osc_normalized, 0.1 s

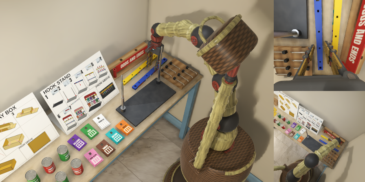R 660 -4 67, -2 9 -100, 95 30 1, 38. Base. Camera -421 840 1481, 52 -35 -78, -54 -84 1

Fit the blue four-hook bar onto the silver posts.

[0.000, 0.000, 0.000, 0.000, 0.000, 0.000, 0.43, 0.000, 0.000, 0.000]
